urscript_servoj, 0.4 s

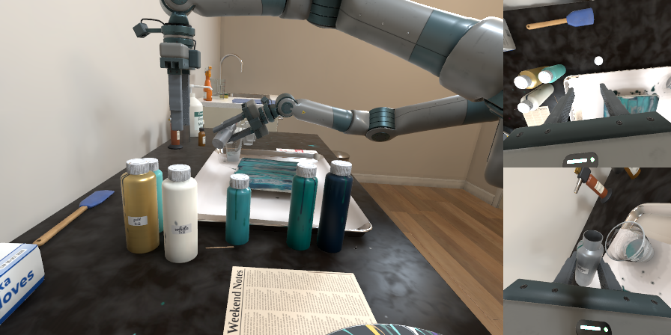R joints 68 -7 -58 54 -138 41 81, 867 240 114, 63 61 -47, -9 -54 -83, 45. L joints 114 -6 107 76 63 83 -17, 640 520 214, 0 0 -100, 74 -67 0, 63. Torso joints 579. Camera 36 850 325, 70 -65 -30, -67 -74 5
servoj([1.1790, -0.1220, -1.0082, 0.9490, -2.4095, 0.7074, 1.4076]) # right
rq_move(166) # right
servoj([1.9940, -0.1009, 1.8647, 1.3251, 1.1032, 1.4537, -0.2948]) # left
rq_move(129) # left
set_torso([0.579])

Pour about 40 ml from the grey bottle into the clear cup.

servoj([1.2135, -0.0960, -1.1019, 1.0077, -2.4061, 0.7034, 1.2203]) # right
rq_move(181) # right
